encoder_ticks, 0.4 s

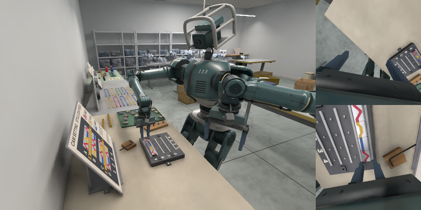R joints 85 26 -103 104 -99 76 -4, 410 -63 66, 1 0 -100, 99 -11 1, 26. L joints 136 90 -122 133 -80 100 -113, 297 349 232, 0 0 -100, 39 -92 0, 110. Torso joints 422. Base. Camera 752 633 574, -49 -79 -38, -85 53 0
3017,2342,874,3230,927,2911,2000,26,3596,3070,664,3558,1136,3188,762,110,422,0,0,2048

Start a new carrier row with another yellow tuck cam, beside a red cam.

3040,2553,845,3304,927,2884,1556,36,3596,3070,664,3558,1136,3188,762,110,422,0,0,2048
